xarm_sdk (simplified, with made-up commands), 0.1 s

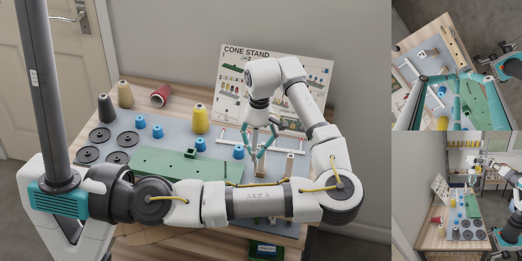R 438 -378 151, 1 -1 -100, -50 87 -1, 3, tips 0 -7 199, 9 5 199, -6 3 199. Base. Camera -488 -485 1103, 70 22 -68, 26 -96 -4
arm.set_servo_cartesian([438.0, -377.7, 150.7, -179.6, 0.2, -150.0])
arm.set_gripper_position(16)
arm.move_thumb(0.0, -7.5, 198.8)
arm.move_index(8.6, 4.9, 199.2)
arm.move_middle(-5.7, 3.5, 199.2)
base.move(0.0, 0.0, 0.0)

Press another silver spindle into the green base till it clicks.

arm.set_servo_cartesian([437.6, -342.7, 202.4, -179.5, 0.0, -149.9])
arm.set_gripper_position(0)
arm.move_thumb(0.0, -2.0, 196.9)
arm.move_index(0.2, 0.3, 196.0)
arm.move_middle(2.3, -0.8, 196.1)
